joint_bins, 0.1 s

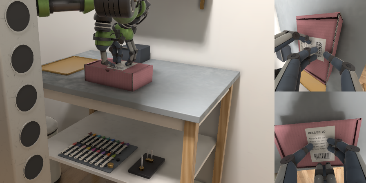R joints -18 5 84 38 -75 104, 482 -21 846, 4 0 -100, -3 -100 0, 37, tips 0 -27 146, 12 27 147, -12 26 146. L joints -41 -2 94 6 -99 38, 414 -24 857, 52 -3 -86, -85 5 -52, 14, tips 0 16 145, 12 -15 147, -12 -15 147. Torso joints 742. Base. Camera -609 -677 1170, 83 45 -34, 48 -88 2

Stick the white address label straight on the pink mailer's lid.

128 128 128 128 128 128 87 128 128 128 128 127 127 128 128 128 127 123 139 128 122 130 29 128 128 128 128 128 128 128 128 128 128 128 128 128
